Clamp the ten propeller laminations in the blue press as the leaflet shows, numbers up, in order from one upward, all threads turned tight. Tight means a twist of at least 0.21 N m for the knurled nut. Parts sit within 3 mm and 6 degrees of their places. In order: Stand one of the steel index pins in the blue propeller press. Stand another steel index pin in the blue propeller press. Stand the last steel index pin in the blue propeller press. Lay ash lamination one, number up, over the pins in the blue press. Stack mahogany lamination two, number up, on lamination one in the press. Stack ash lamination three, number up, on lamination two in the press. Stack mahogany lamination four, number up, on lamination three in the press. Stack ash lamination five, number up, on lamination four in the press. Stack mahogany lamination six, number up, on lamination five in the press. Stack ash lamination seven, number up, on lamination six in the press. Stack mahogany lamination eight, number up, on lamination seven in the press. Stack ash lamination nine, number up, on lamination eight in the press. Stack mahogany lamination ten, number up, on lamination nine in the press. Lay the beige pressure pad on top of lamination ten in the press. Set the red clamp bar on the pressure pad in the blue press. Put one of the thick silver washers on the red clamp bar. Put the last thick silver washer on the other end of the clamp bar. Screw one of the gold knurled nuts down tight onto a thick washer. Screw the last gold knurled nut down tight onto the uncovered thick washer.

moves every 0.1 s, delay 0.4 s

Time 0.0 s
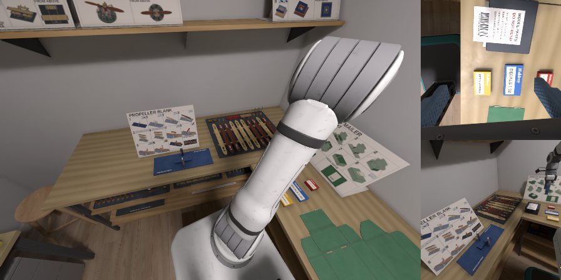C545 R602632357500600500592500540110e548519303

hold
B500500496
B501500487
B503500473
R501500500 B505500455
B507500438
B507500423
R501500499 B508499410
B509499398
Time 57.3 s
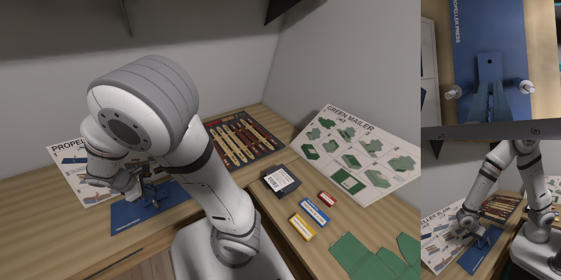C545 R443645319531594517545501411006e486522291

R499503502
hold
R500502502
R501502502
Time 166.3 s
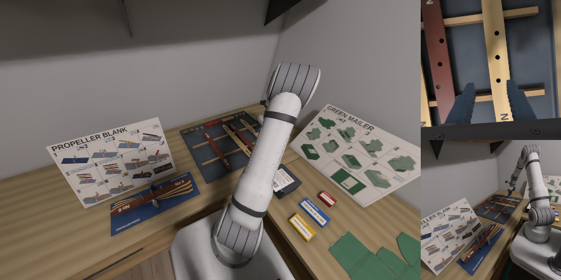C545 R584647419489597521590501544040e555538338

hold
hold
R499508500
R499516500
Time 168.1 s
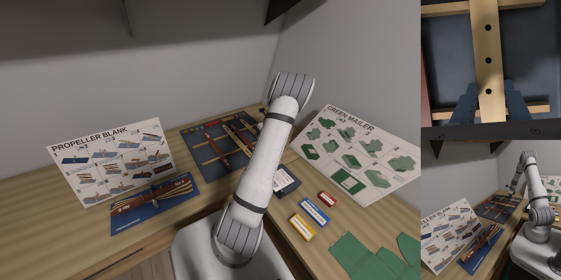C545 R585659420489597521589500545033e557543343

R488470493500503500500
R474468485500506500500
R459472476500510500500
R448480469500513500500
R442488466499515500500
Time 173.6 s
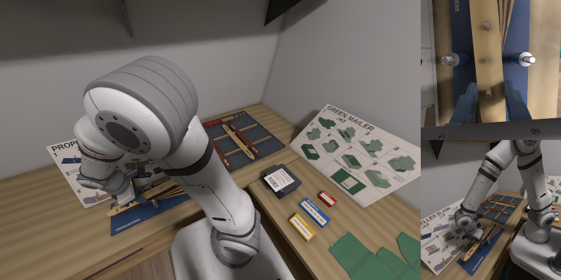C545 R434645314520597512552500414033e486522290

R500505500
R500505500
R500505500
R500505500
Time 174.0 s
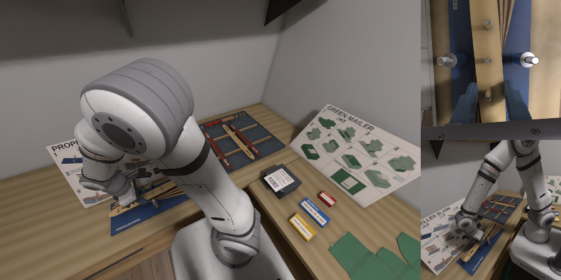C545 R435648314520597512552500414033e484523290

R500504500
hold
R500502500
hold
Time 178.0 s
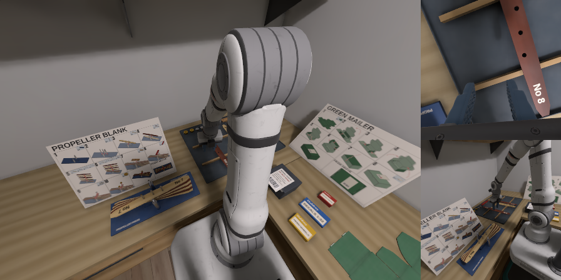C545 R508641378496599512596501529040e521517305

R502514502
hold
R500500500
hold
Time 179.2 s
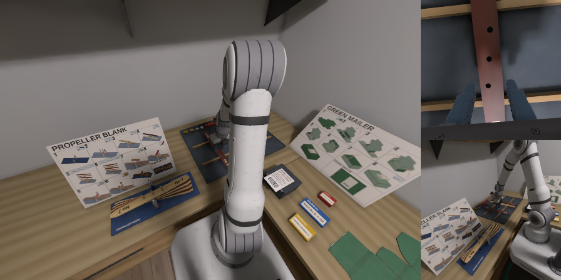C545 R517654386495599511590500544040e523523322

R500504500
hold
hold
R500500500500499500460
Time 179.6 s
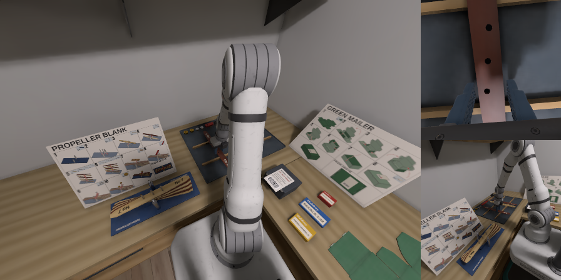C545 R518658386495599511590500544040e523525325

hold
R500500500500500500500
hold
hold
hold
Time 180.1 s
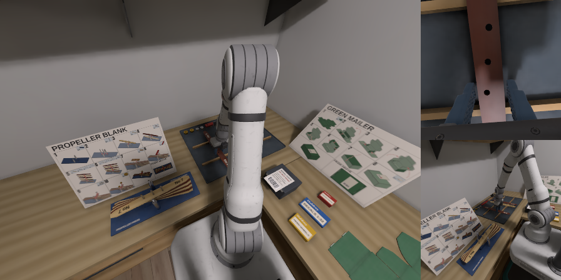C545 R518659387494599511589500545036e523525326

R500490499
R498480498500501500500
R491470492500505500500
R481468483500510500500
R467472471500516500500
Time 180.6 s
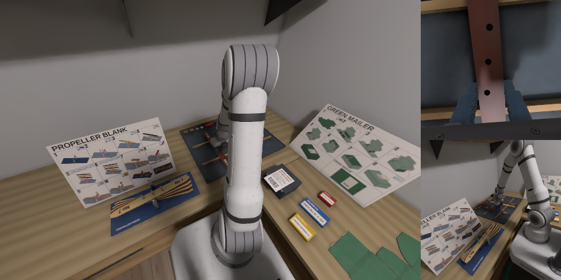C545 R518659386495599511590500544033e523525325

R456479461500521500500
R450485456499524500500
R449487455499526500500
R449487455499526501500
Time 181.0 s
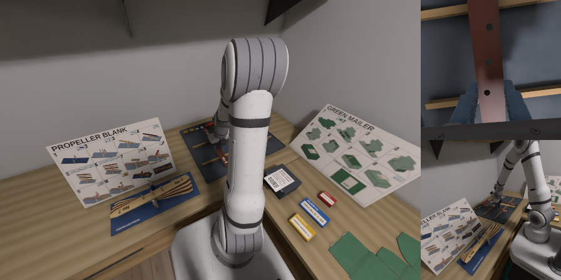C545 R510646380496599512595500533033e521519311

R449486455500526501500
R449486455500525501500
R449487455499526500500
R448489454499526501500
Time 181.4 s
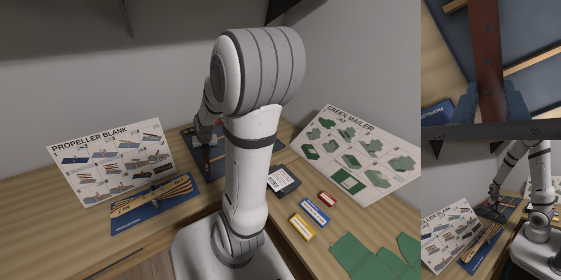C545 R493641365500599512600499503033e517515296

R448490454499526501500
R448490454499526501500
R448490454499526500500
R448490454499526500500
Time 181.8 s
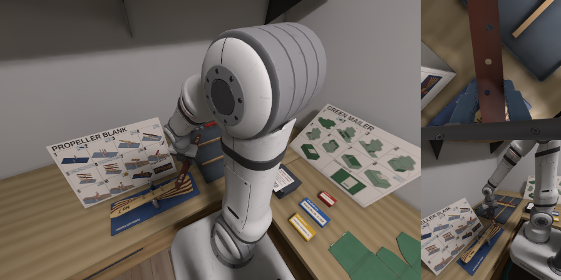C545 R473635347505599512595499468033e516515289

R449492455500525501500
R457501462499521501500
R466511471499516501500
R479519483499510500500
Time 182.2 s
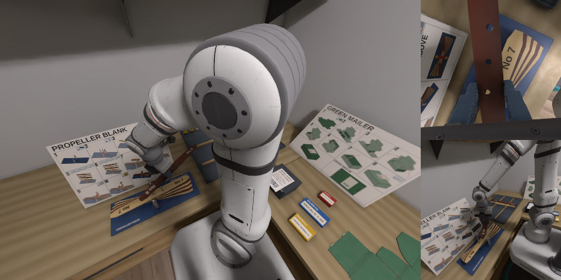C545 R452631329508599510577500436033e509515287

R490521492
R497514498
hold
hold
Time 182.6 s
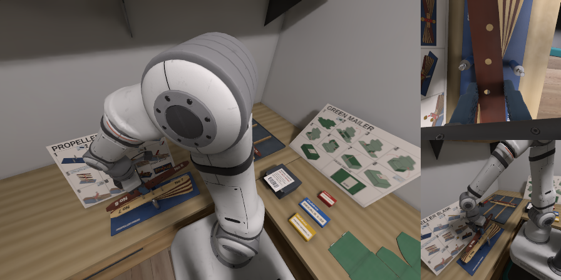C545 R436634315510599507557500418033e499517288

R501500500
hold
R500501500
R500503499
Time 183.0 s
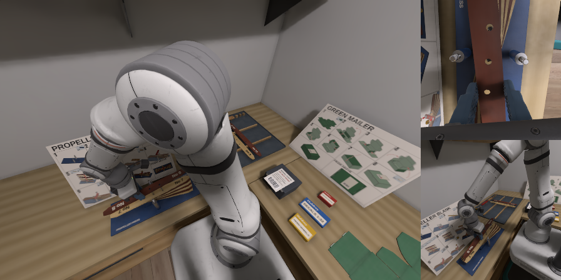C545 R435637314510599507556500417033e496518288

R500505499
R501506500
R500505500
R500505500
R500505500
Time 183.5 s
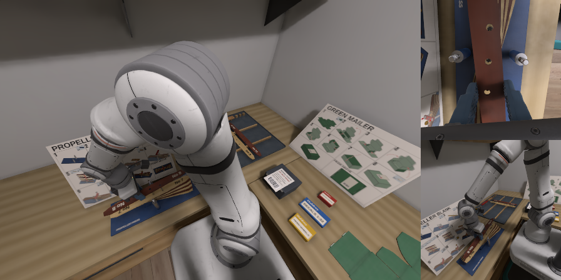C545 R435638314510599507556500417033e496519289

R500506500
R500506500
R500506500
R500505500
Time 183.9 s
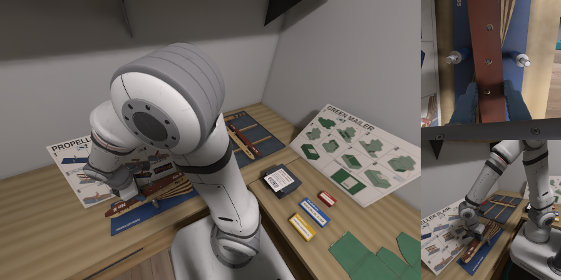C545 R435641314510599507556500417033e494519289

R500505500
R500505500
R500505500
R500506500
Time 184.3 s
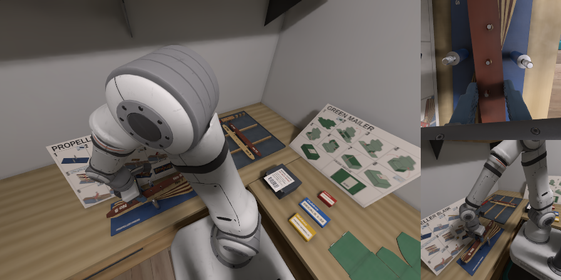C545 R435643314510599507556500417033e492520290

R500506500
R500506500
R500505500
R500505500
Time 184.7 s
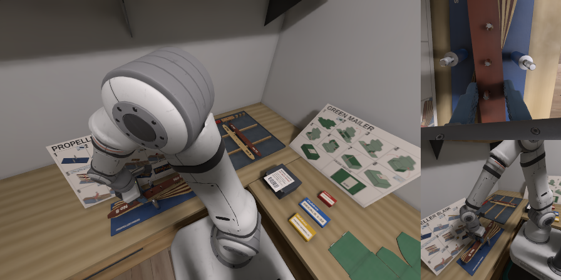C545 R435646314510599507556500417033e491520290

R500505500
R500506500
R500506500
R500504500
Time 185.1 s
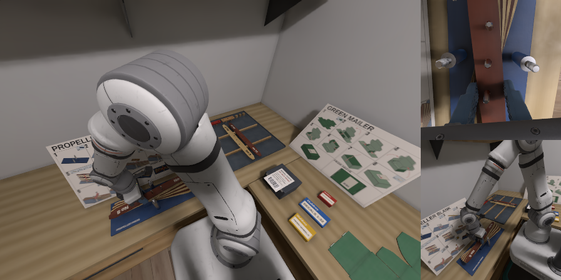C545 R435648314510599507556500417033e489521291

R500500500
hold
hold
hold
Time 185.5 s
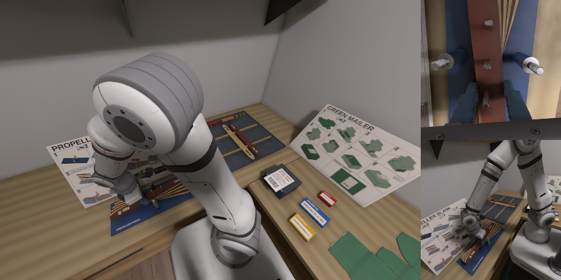C545 R435649314510599507556500417033e488522291

hold
hold
R500499500
R500499500500500500510
R500499500500500500507
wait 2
R500498500
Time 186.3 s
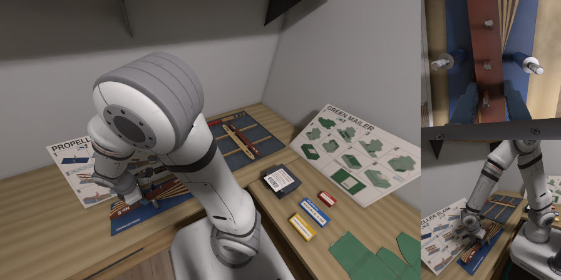C545 R435649314510599507556500417033e488521291

R500491500
R501481500
R503469501
R506463505500498500500
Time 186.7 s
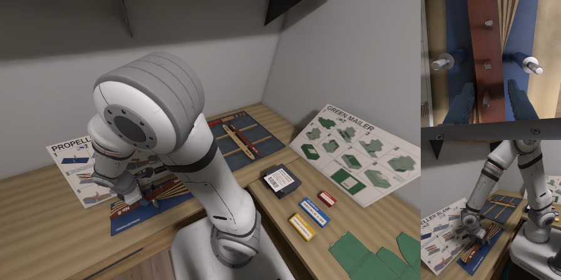C545 R435649314510599507556500417043e488521291

R518468515500493500500
R531479526501489499500
R545491536501485498500
R551499542501482498500
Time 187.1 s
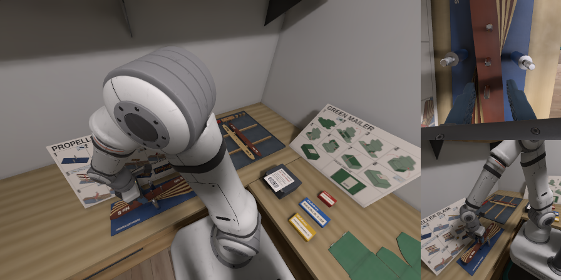C545 R436638315510599507557500418040e496518289

R554504544501481499500
R554506545502480499500
R554505544502480499500
R554504544502480498500
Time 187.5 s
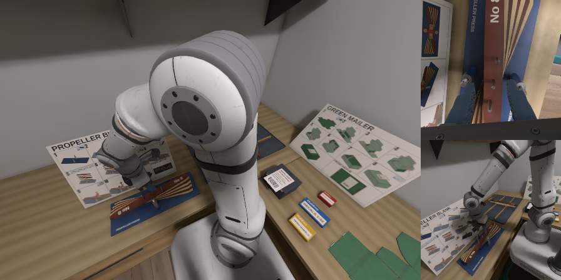C545 R449633326510599509569500428040e509515288

R555503544502481499500
R555503544502481499500
R555504543502480499500
R555504543503480499500
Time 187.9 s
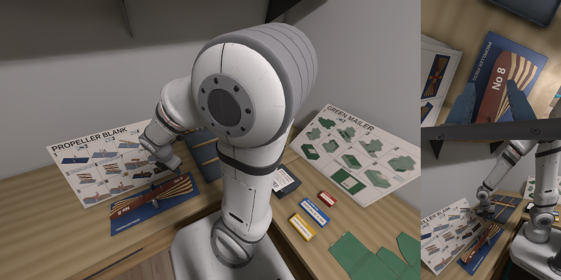C545 R471635343507599513586500449040e517514288

R556505543503480499500
R556506543503480499500
R556507543502480499500
R556506542502480499500
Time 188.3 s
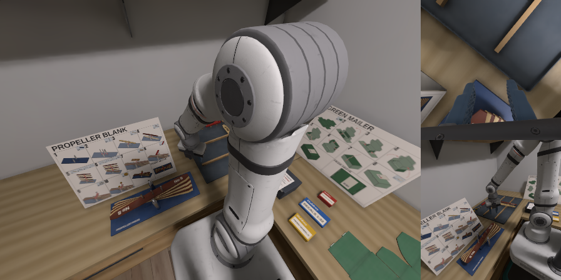C545 R495636362503598517597501477040e520514290

R556505542502480500500
R556504541503480500500
R556505542503481500500
R555507541503481500500
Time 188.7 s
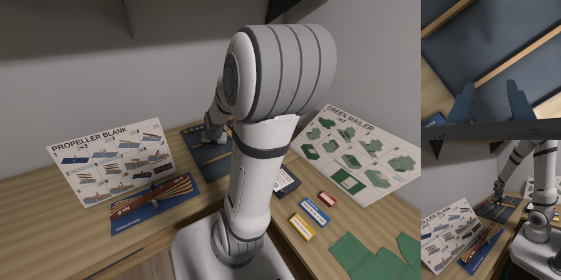C545 R515638377499598520600501501040e523516300

R549514537502483500500
R540521530502486500500
R524524519501491499500
R511523509
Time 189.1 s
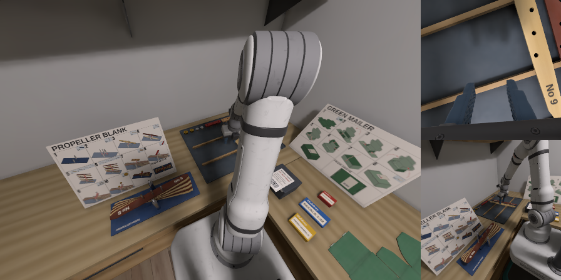C545 R537640393493597522596501528040e531520315

R503514502
R501506500
hold
R499500500
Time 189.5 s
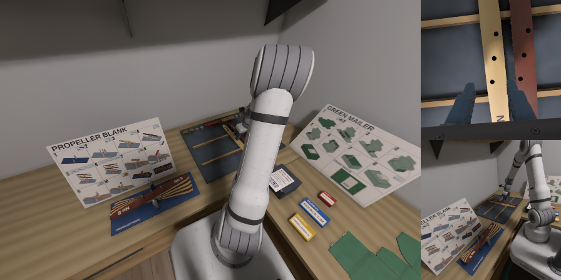C545 R551648403489597521590500544040e538527326

hold
hold
R500504500
R500509501
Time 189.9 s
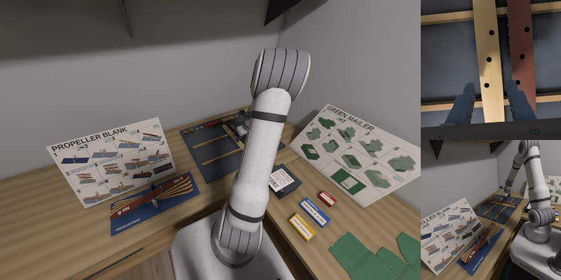C545 R551650403490597522590500544040e539527328

R500514501
R500515501
R500513499
R500510499
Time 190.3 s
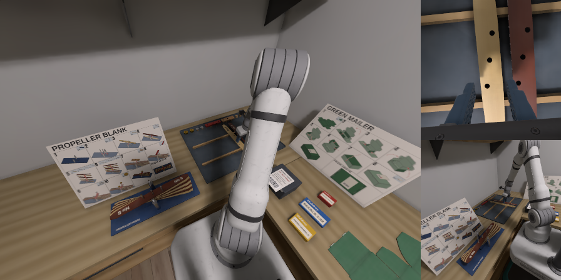C545 R551652403490597522590500544040e539528329

R500507500
R500504500
hold
hold
